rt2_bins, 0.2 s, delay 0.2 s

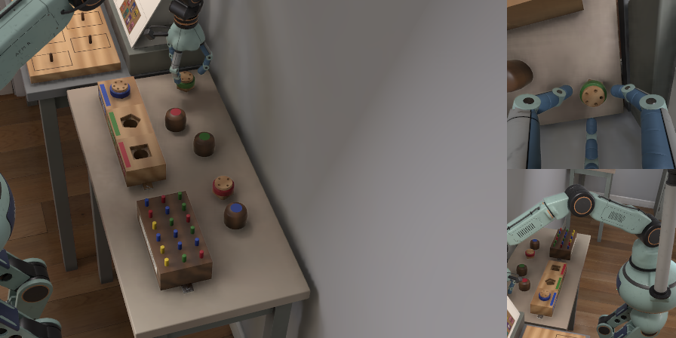R 550 296 59, -1 -1 -100, 67 75 -1, 65, tips 0 -40 146, 35 21 147, -35 20 147. Base. Camera 84 -1274 1427, 28 63 -72, 94 -33 7

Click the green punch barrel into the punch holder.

0 129 129 121 128 128 128 138 128 128 128 128 128 128 128 128 128 128 128 128
